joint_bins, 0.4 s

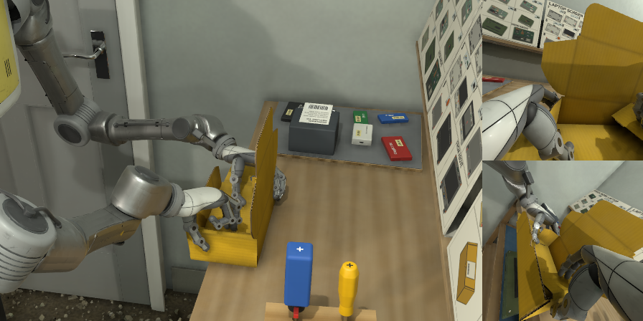R joints 57 45 -97 110 -10 -41 80, 569 10 60, 30 9 -95, 63 72 27, 52, tips 12 13 134, 26 80 136, 7 84 135, -10 44 70. L joints 4 16 -11 104 44 -37 23, 622 194 27, 28 -74 -61, -95 -13 -28, 64, tips 13 -14 130, 26 -94 136, 7 -94 135, -11 -43 71. Torso joints 823. Base. Camera 809 -995 880, -16 83 -53, 98 18 -1

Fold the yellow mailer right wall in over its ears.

128 127 128 128 128 126 128 86 128 128 127 128 128 127 128 127 127 128 128 126 128 128 128 128 128 128 128 187 128 128 128 128 128 128 128 128 128 128 128 128 128 128 128 128
